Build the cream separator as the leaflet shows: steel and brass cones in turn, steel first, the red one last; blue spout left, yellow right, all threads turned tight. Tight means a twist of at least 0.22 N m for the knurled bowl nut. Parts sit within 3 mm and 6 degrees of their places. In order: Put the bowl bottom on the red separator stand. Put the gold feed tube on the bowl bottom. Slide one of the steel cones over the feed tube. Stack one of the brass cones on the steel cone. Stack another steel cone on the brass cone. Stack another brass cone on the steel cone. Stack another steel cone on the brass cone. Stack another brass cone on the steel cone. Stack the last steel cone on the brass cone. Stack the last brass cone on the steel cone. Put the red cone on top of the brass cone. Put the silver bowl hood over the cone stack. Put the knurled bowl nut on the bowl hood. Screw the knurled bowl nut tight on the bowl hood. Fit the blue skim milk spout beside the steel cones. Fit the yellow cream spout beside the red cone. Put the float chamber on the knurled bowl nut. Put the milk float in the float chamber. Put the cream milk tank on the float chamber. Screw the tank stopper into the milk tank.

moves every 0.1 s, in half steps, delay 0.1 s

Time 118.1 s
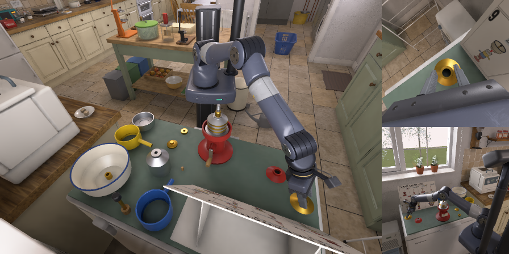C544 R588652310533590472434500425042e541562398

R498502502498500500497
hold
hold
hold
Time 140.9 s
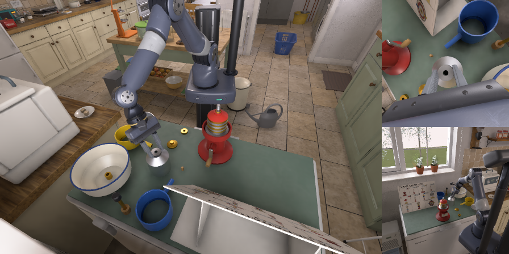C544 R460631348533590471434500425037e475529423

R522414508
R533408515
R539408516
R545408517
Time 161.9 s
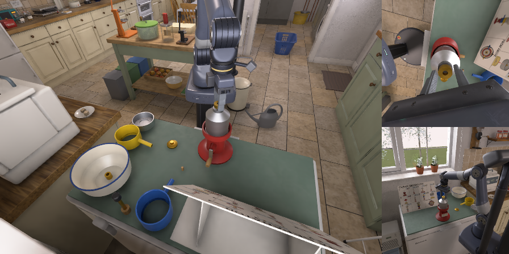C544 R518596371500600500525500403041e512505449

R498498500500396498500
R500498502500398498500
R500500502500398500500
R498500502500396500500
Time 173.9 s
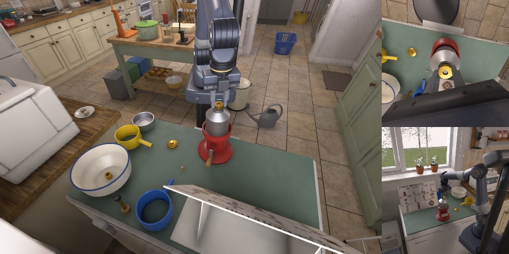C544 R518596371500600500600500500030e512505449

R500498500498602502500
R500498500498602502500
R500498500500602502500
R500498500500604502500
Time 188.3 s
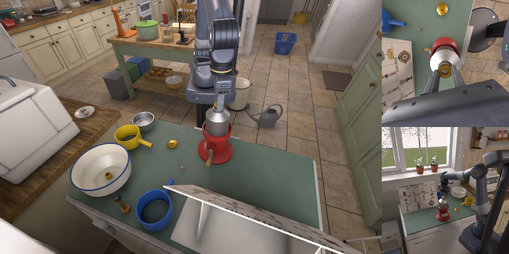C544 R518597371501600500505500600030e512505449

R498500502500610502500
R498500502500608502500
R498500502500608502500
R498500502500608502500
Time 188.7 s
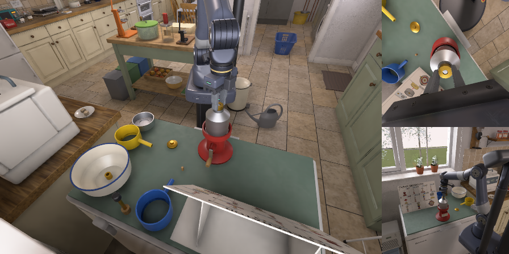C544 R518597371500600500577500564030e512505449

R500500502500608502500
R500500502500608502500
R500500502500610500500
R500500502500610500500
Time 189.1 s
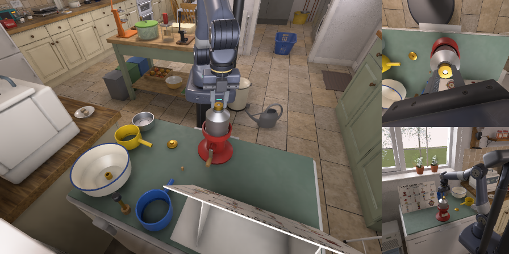C544 R518597371500600500599500487030e512505449

R500500502500608500500
R500500502500610500500
R500500502500608500500
R500500502500610500500
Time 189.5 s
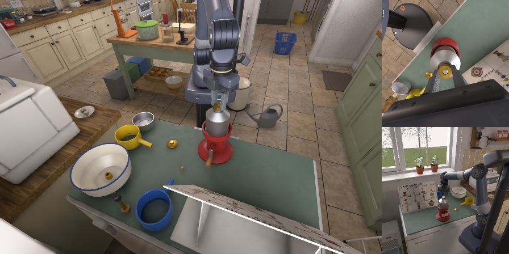C544 R517597371500600500557499418030e512505449

R500500502500608500500
R500500502500608500500
R500500502500582500500
R500500502500540500500
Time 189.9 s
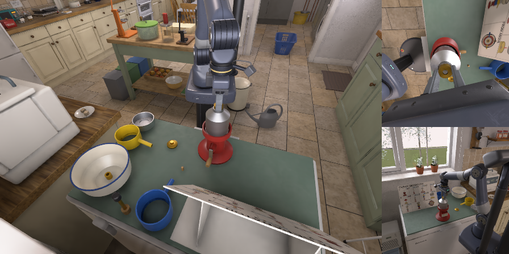C544 R517597371500600500489500401030e512505449

R500500500500510500500
hold
hold
R500500502500514500500
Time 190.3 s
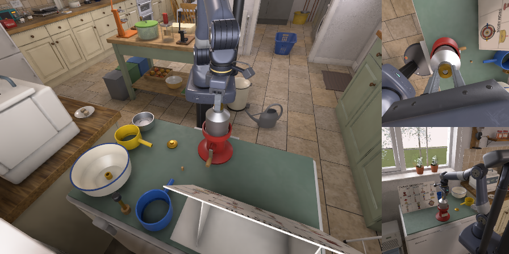C544 R517597371500600500471500404030e512505449

R500500502500528500500
R500500500500532500500
R500500500500532500500
R500500500500534500500
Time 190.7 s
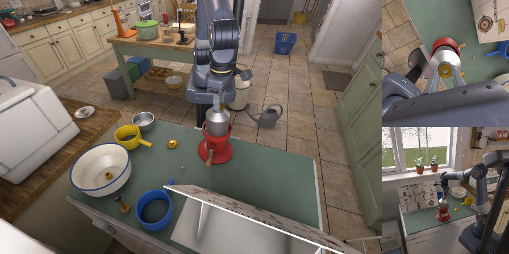C544 R517597371500600500453500412030e512505449

R500500500500532500500
R500498500500522500500
hold
hold
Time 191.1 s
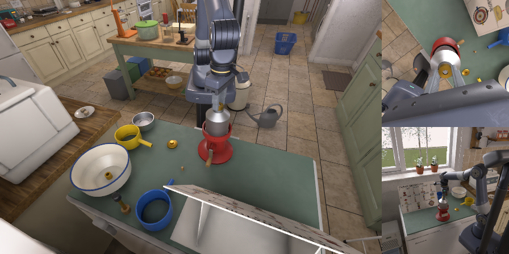C544 R518597371500600500439500421031e512505449

R500498500500504500517
hold
hold
R498500502
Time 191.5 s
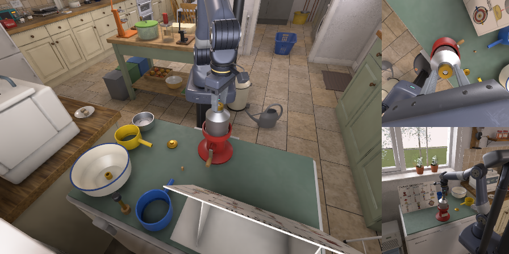C544 R518597371500600500438500422047e512505448

hold
hold
R498484502500498500500
R498470500500494500500
R493470497502488502500
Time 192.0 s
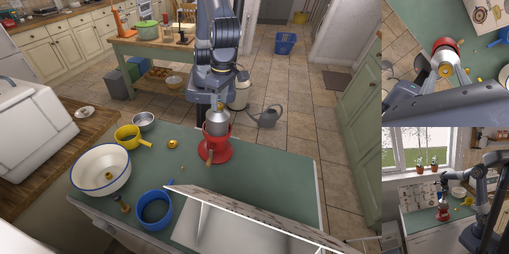C544 R518595371500600500439500421048e512505449

R486478492503482504500
R477482482503476506500
R467484471503472506497
R457488461503470506500
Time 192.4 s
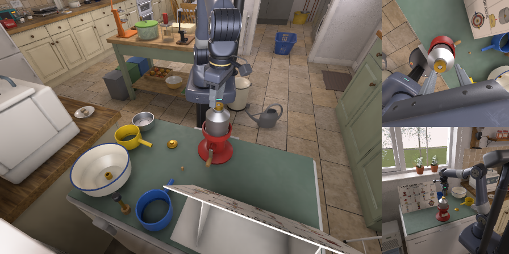C544 R514590368496600502451500413048e512506448

R450494456503466508500
R455502461503464508500
R462506468503464508500
R465510471501466508500
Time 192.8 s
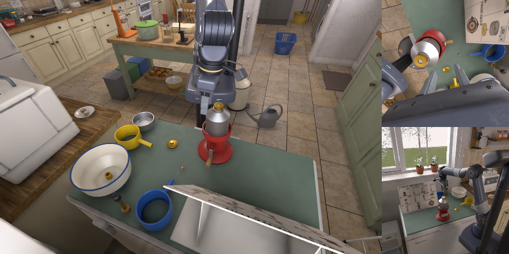C544 R505590359491600503476501403045e510509439

R467514471499466508500
R467520471499464508500
R467524471499464508497
R467526471499466508500
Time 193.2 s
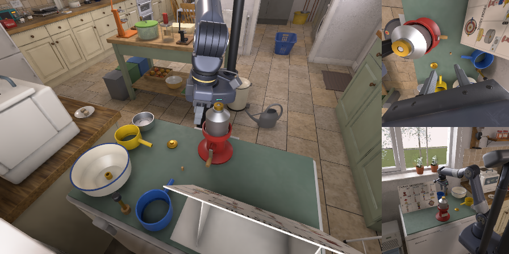C544 R497594352484599500503500400044e509512434

R467530471497466509500
R466536469497466509500
R466540469497466509500
R466542467497464509500
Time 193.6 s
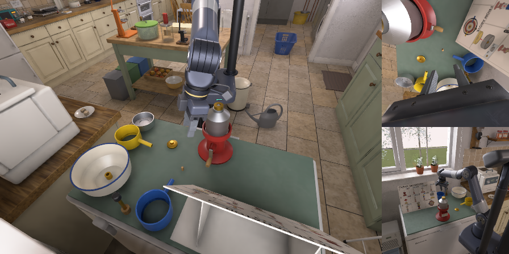C544 R490601344479597494529500404042e507515428

R466546467495464507497
R468546469495466507500
R471546470495466507500
R473546472495464507500
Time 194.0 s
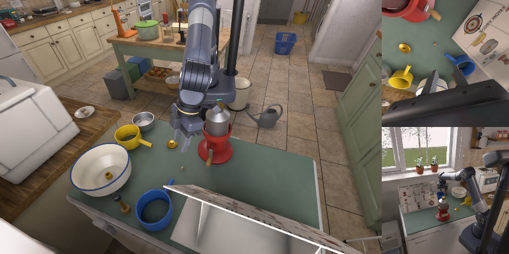C544 R484610338476596486550500414039e505520423

R471542474495464507500
R471544472493466505500
R473546470493466505500
R471548470493464505500
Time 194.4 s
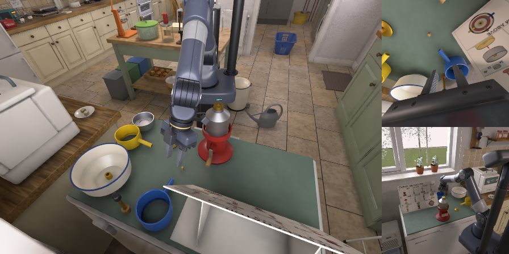C544 R477622330477594475574500433039e501524418

R470548469493466505497
R470548469492468503500
R473546470492470503500
R476538478494476503500
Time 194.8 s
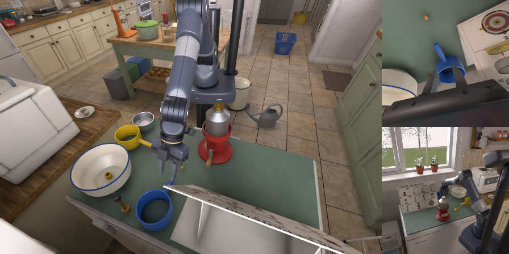C544 R472631323481592466587500451036e496531412

R485526484496484501500
R493512493498492500500
hold
R500498502
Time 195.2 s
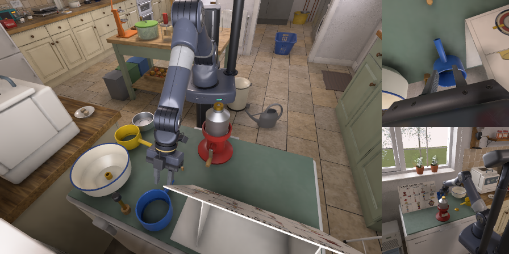C544 R468638319485591461593500463036e493536409

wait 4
R501498504
hold
hold
R500498502
hold
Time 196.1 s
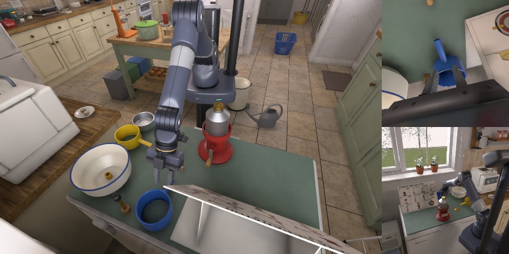C544 R468638319485591461593500463036e493535409

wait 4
R500512500
R500528500500500500496
R498540500
R498544500498500500496
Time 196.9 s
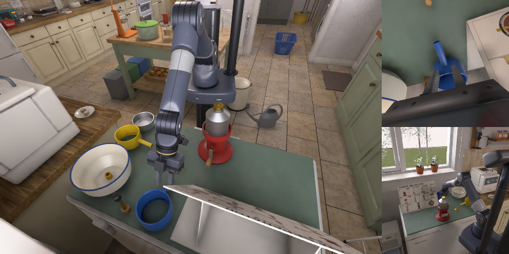C544 R468642319485591461593500463032e493537407

R498542500
R500536502
R500526502
R500518502
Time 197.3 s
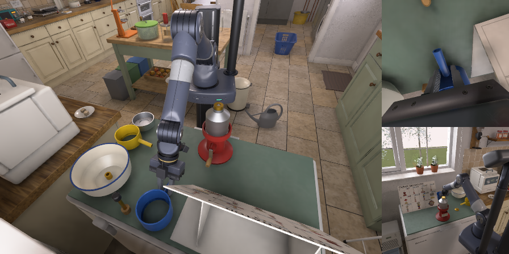C544 R468651318484591461593500463028e492542404

R500508502
hold
hold
R500498502500500500472
hold
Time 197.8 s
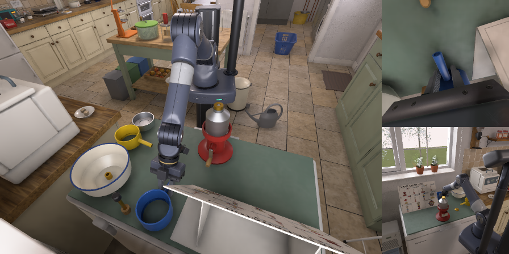C544 R468653318484591460593500463028e491544403

hold
hold
hold
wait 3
R500480502500506500500
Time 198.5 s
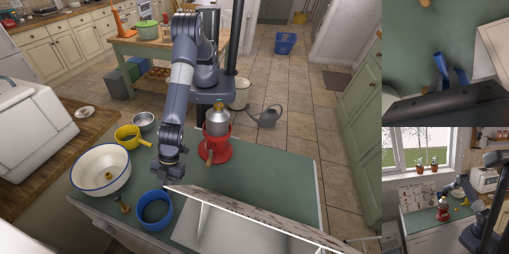C544 R468653318484591460593500463017e491544403

R501460504500512500500
R508438509500520500500
R517426515500530500500
R528414522498534502500
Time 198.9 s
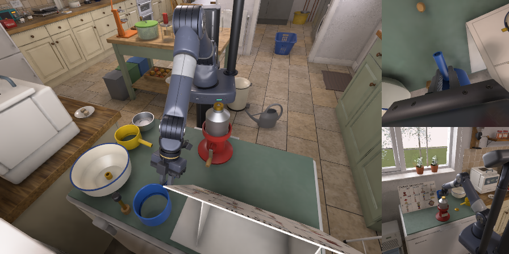C544 R469644320480591463588500452017e494539406

R540412530498536502500
R546412535500536500500
R551414536500536500500
R551420536500534500500
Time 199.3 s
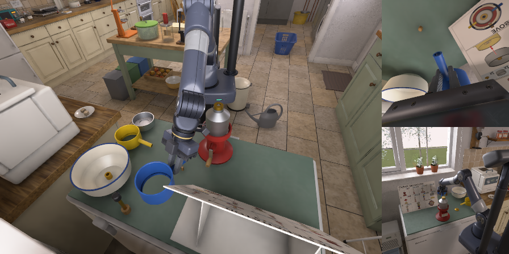C544 R478625326470591470571500430017e502528414

R549424536500536500500
R546430535500538500500
R546432535500536500500
R551430538500536500500
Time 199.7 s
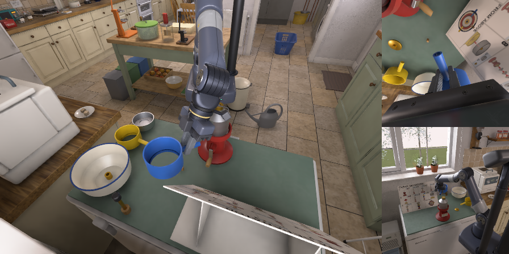C544 R489609334463591479549500413017e509520422

R555428539500538500500
R557432539500538500500
R558440541500536502500
R558448543500536502500
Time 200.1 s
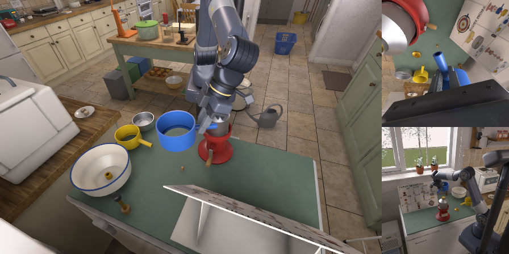C544 R501594343459591491522500402017e515516428

R558456541500538500500
R560466543500538500500
R564476544500538500500
R571486549500536500500
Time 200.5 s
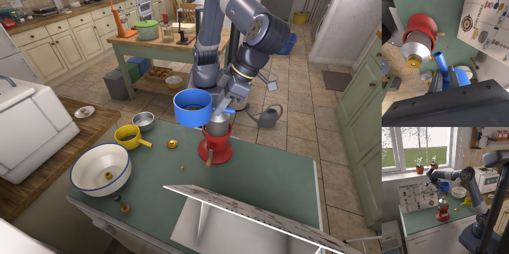C544 R514585352457590502493499400017e520514431

R576494552500536500500
R571502549502530500500
R562508540502522500500
R537514526500514500500
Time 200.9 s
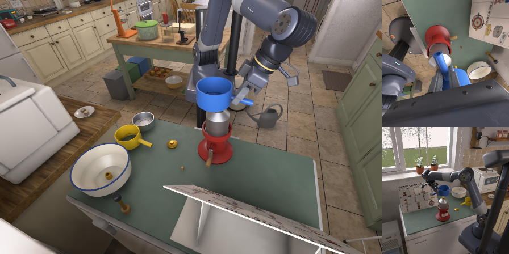C544 R530585363459590513469500405017e525514433

R515516514500510500500
R501510506
hold
hold
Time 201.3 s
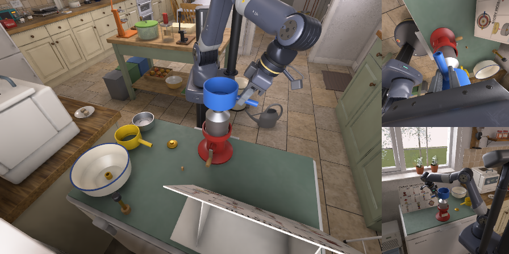C544 R534588365460591516463500407017e527514433

R498498500
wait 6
R496498503
hold
hold
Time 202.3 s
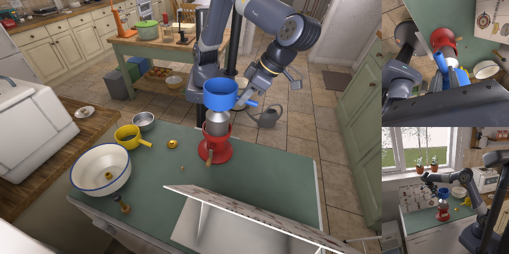C544 R533588365460591515463500407017e527515433

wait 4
R496508503
R497520505
R499534504
R498546502
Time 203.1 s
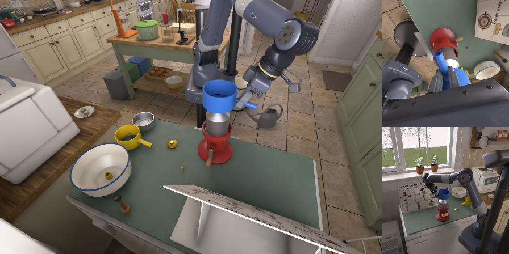C544 R533591365460591515463500407017e527515432

R498544502
R498536502
R498526502
R498522502
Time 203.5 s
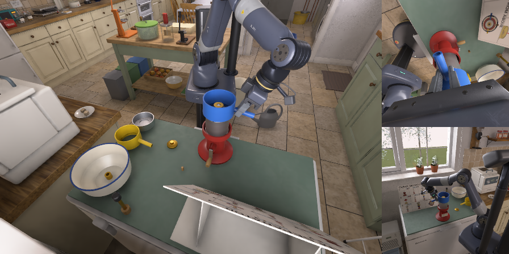C544 R533601365460591516463500407017e528517430

R498528502
R498540502
R498550502
R496552503
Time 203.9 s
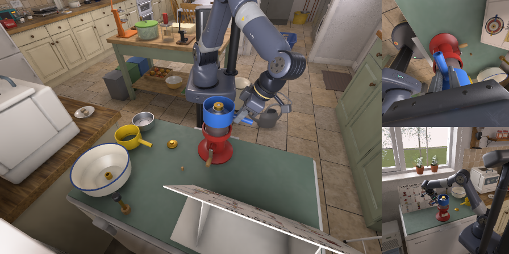C544 R533607365460591515463500407017e529518427

R496540503
R498524502
R498518502
R498514502
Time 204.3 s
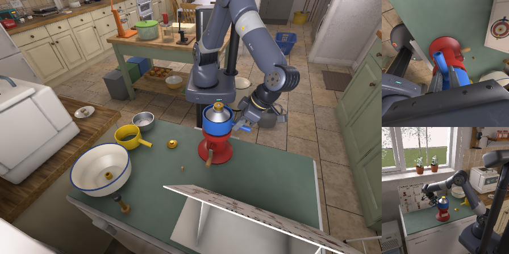C544 R533617365460591515463500407017e530521424

R498506502
hold
hold
R498500502500500500517
hold
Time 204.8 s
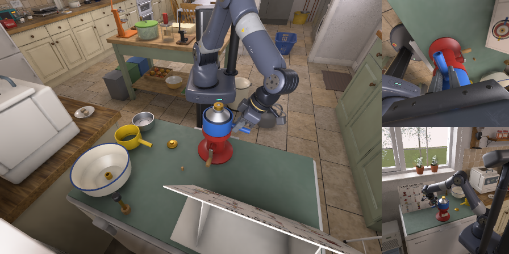C544 R533619365460590515463500407017e531522423

hold
R498498502
hold
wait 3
R498478502
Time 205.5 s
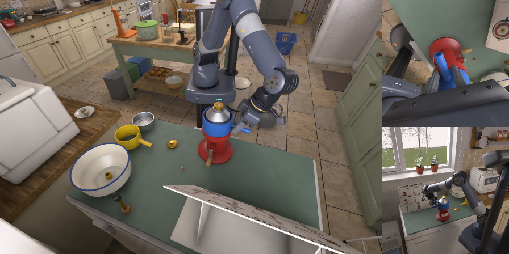C544 R533619365460590516463500407034e531522423

R498454502
R494430503499504496500
R487414504499508494497
R469410511497514494500
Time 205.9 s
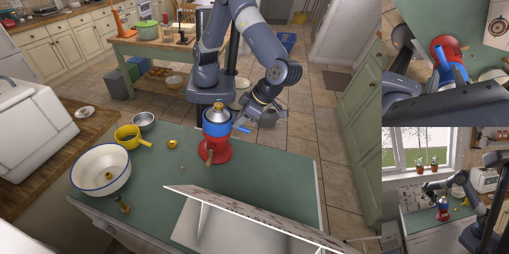C544 R533610365461591516462500407034e529519427

R452414516497516494500
R433428522497518492500
R419444524494520491500
R407462528495520493500
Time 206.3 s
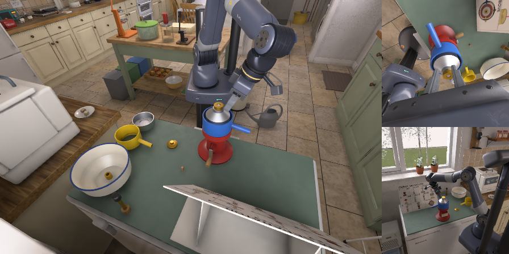C544 R523592368468593518452500412031e521512436

R403480529495520493497
R403498529494522491497
R403512529492526491500
R407528528492526491500
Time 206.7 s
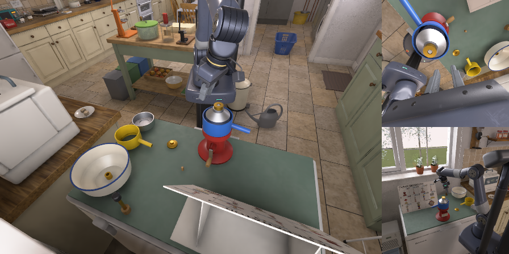C544 R505587373476596518440500420028e512507444

R409540528491522493500
R413550525491520493500
R415554525493520495500
R419558524493518495500
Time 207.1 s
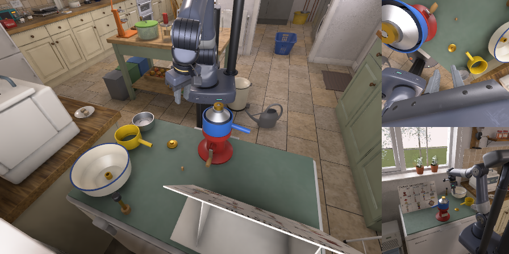C544 R482595379487598515425500434028e504506447

R420560522493518495497
R422560521491518495500
R420564522491520495500
R421562524491520497500
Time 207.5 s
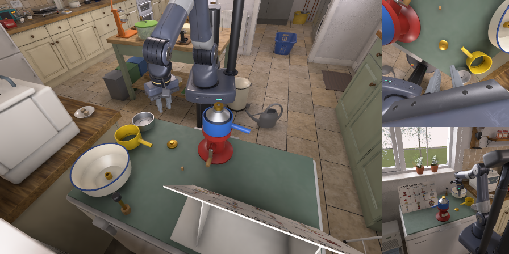C544 R467607382493599512417501444025e496508444

R422564521491518497500
R420562522491518497500
R420562522491516497500
R426558521491514497497
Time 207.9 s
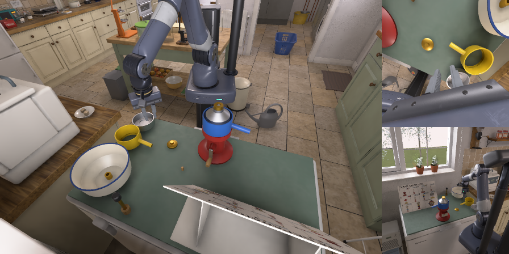C544 R447623387498600505409500458025e484513440

R432554520494514499497
R448542515496510499500
R463528510498506500500
R483512505
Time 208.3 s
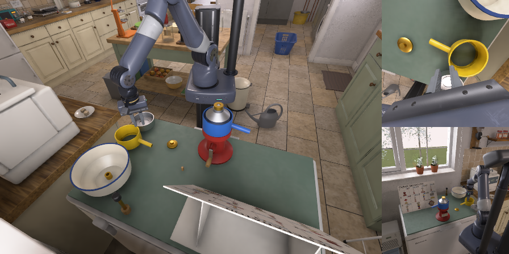C544 R432635391500600501405501467022e473519437

R496502503
R502498502498500500500
hold
hold
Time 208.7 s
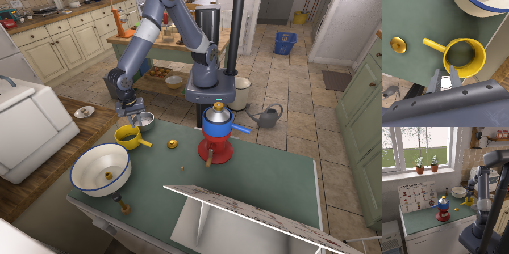C544 R430637391500600500405500468022e471521437

hold
hold
R502500500
R504500499
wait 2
